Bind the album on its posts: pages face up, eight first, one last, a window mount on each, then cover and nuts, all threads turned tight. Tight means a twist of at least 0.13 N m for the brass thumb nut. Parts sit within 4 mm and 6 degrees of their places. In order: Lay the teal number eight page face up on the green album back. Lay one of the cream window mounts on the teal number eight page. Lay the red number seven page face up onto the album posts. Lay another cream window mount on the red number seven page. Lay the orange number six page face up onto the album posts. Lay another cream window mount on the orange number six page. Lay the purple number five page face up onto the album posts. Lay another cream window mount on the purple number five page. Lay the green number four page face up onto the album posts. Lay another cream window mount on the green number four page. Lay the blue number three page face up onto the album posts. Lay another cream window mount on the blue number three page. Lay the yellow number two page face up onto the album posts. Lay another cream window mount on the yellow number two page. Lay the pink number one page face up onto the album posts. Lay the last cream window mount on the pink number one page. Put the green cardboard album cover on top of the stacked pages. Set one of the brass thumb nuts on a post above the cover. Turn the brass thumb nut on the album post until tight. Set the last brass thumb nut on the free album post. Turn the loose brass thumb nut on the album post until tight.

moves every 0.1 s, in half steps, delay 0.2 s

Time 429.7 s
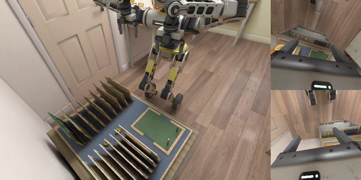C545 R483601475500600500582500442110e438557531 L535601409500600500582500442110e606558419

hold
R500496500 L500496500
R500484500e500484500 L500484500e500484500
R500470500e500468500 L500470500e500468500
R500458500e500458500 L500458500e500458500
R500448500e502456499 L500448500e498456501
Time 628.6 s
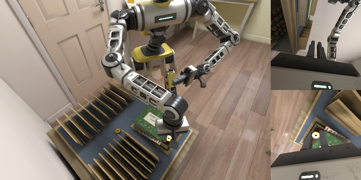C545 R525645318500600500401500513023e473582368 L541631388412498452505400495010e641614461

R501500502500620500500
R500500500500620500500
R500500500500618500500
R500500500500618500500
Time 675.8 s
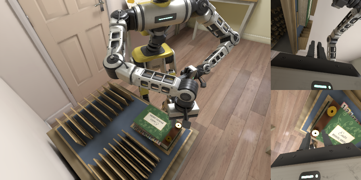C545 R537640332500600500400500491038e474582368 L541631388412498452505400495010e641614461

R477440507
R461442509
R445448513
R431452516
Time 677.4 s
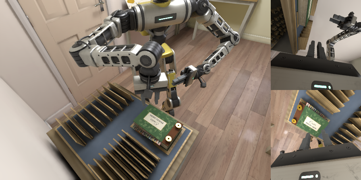C545 R507611339500600500400500491038e445570374 L541631388412498452505400495010e641614461

hold
hold
hold
hold
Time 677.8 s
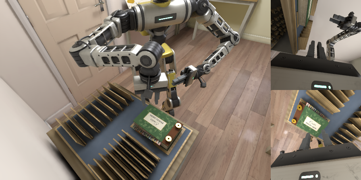C545 R507611339500600500400500491038e445571373 L541631388412498452505400495010e641614461

done
